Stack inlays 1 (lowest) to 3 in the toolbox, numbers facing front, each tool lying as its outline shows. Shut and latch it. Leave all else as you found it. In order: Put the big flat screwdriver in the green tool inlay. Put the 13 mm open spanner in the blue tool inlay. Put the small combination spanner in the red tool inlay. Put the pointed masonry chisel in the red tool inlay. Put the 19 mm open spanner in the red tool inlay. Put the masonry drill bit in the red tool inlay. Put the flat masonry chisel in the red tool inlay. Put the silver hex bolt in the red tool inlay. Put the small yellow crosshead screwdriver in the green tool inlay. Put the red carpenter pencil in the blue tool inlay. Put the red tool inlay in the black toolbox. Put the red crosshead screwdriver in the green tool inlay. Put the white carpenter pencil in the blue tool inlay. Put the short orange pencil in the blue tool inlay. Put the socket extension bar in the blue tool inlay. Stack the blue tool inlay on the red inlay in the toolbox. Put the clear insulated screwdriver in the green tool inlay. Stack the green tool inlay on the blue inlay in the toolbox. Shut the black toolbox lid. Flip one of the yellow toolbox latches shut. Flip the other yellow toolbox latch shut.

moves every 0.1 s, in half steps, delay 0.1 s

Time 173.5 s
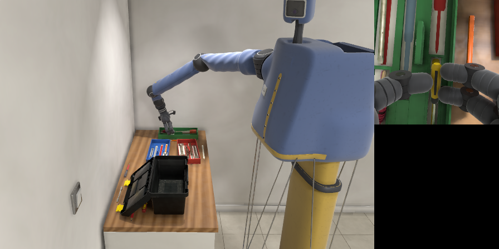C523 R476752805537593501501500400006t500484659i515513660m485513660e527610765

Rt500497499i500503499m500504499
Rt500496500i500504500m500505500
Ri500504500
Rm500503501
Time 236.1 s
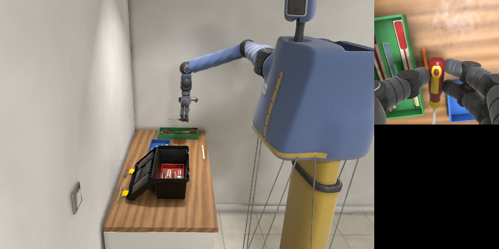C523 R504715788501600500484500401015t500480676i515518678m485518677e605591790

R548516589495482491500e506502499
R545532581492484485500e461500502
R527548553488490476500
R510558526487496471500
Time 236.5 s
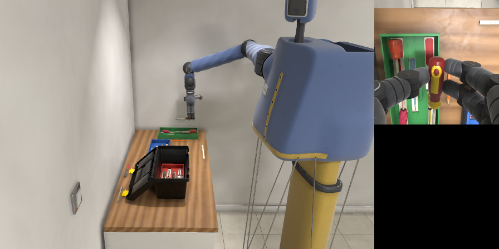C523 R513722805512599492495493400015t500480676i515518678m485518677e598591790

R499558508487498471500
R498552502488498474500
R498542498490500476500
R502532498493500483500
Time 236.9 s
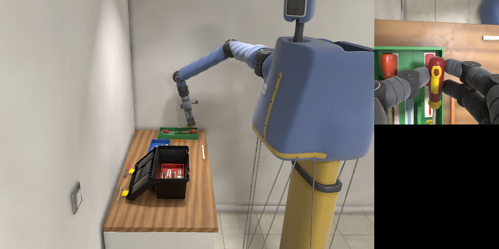C523 R513735807532593482493483402015t500480676i515518678m485518677e569591786

R504516499495500491500
R504502499
hold
hold
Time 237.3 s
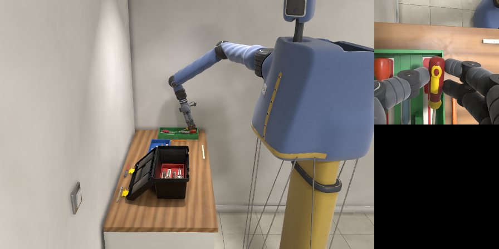C523 R513737807536591480492481402015t500480676i515518678m485518677e563593784

R501498496
R499510496
R499520496
R501522496
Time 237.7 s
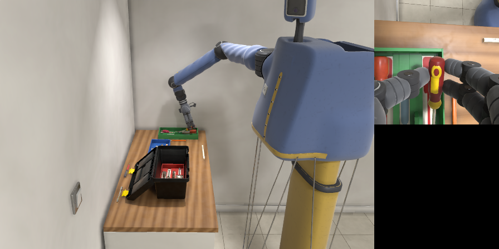C523 R512740806536591480492482402015t500480676i515518678m485518677e560594783

R503520496500500500500
R503520496
R503520496
R505516497
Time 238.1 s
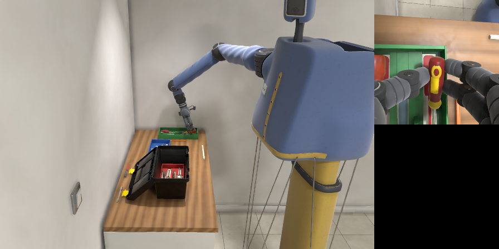C523 R513746806536591480492482402015t500480676i515518678m485518677e557596782

R505514497t500518492i500485494m500486494
R504508499t500506498i500495499m500495499
Rt500499500i500501500m500501500
Rt500498500i500502500m500502500
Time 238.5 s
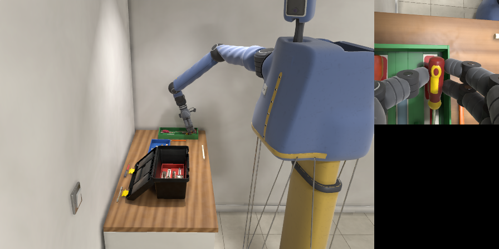C523 R513748806536591480492482402017t500479676i515518678m485518678e556597782

Rt500498500i500503500m500504500
Rt500498500i500503500
Rm500504500
hold
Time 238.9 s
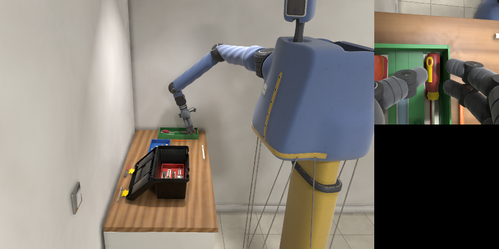C523 R513748806536591480492482402022t500476676i515522678m485521677e556597782

hold
Rm500503501
Rm500503501
R503496496m500504501
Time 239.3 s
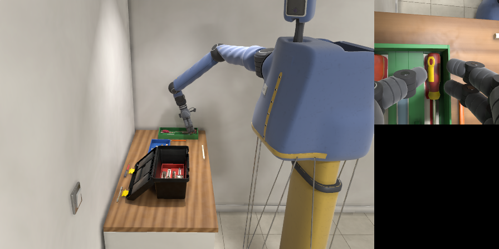C523 R513748806536591480492482402023t500476676i515522678m485521677e556597782

hold
hold
Rm500503501
Ri500501500m500501501
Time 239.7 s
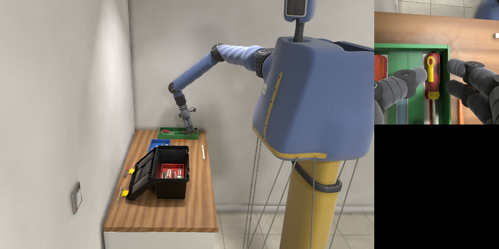C523 R513748806536591480492482402025t500476676i515522678m485525678e556597782

R502486498t500499500i500502500m500499501
R502468498502500502500m500499500
R505462495507498507500t500493500i500508500m500505500
R511472494514496513500t500493500i500507500
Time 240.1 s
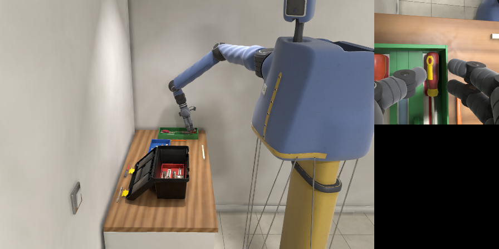C523 R513744806534592483493484402029t500474677i515525678m485525678e563594784

R512482492517494517500
R510486491519494519500
R506490491517496519500
R505494493512496514500
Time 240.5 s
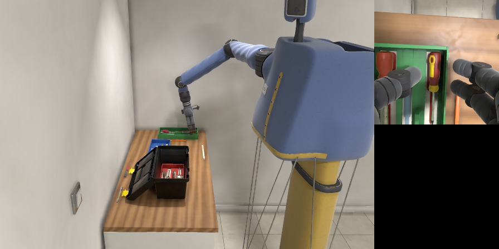C523 R514741805521598497499497400039t500468677i515530678m485530678e581590788

R503494496507498509500
hold
hold
hold
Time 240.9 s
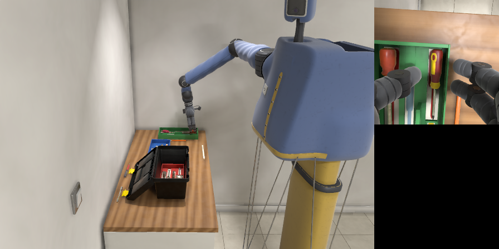C523 R514741805518598500500500400039t500468677i515530678m485530678e585590789

R505496497
hold
R501496496500506500500
R495496493502518502500
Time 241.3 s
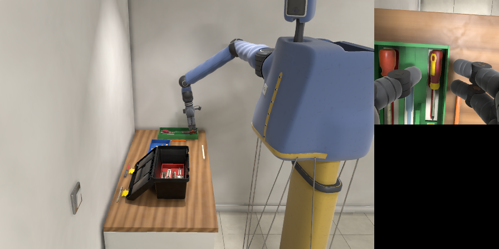C523 R514741805518598500498500400039t500468677i515530678m485530678e585590789

R488496488503534505500
R483496483503550505500
R479496480505558505500
R479496480505560505500
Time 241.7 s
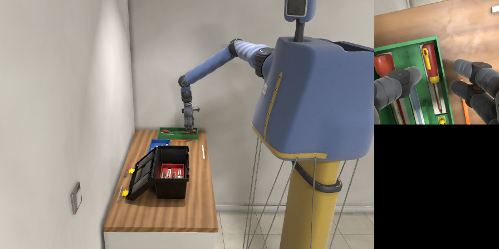C523 R510741802514599498464503407039t500468677i515530678m485530678e584590789

R479496480505560505500
R479496480507562505500
R477496480508562503500
R477496478508562501500
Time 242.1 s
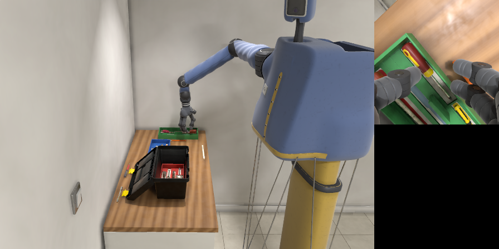C523 R504741798510599498425506434039t500468677i515530678m485530678e583590789

R477498480508562501500
R479498480508562501500
R479502480506560499500
R479510480507558497500
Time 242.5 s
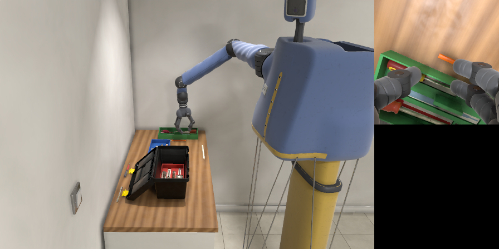C523 R500741794509600499405509471039t500468677i515530678m485530678e580590788

R482520485506544499500
R491530490502526498500
R499524494500512500500
R502510498
